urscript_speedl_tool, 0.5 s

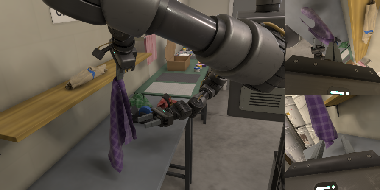R -29 456 796, -87 -4 -50, -50 0 87, 51. L -96 212 706, -22 84 49, -36 -54 76, 2. Base. Camera 637, -3 38 92, 100 8 0

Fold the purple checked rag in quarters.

speedl(in_tool([0.000, 0.000, 0.000, 0.00, 0.00, 0.00]), a=5) # right
rq_move(136) # right
speedl(in_tool([0.000, 0.000, 0.000, 0.00, 0.00, 0.00]), a=5) # left
rq_move(255) # left
set_base([0.000, 0.000, 0.000])
